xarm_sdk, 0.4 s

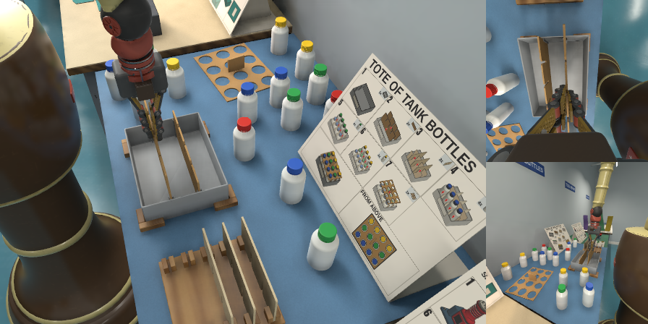R 354 -179 156, 0 6 -100, -100 1 0, 3. Base. Camera 322 -855 777, 22 63 -75, 94 -34 0
arm.set_servo_cartesian([354.3, -178.6, 155.6, -179.9, 3.3, -90.5])
arm.set_gripper_position(21)
base.move(0.0, 0.0, 0.0)

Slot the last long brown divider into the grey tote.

arm.set_servo_cartesian([355.1, -176.3, 148.4, -180.1, 1.5, -90.5])
arm.set_gripper_position(0)
base.move(0.2, 0.1, 0.0)
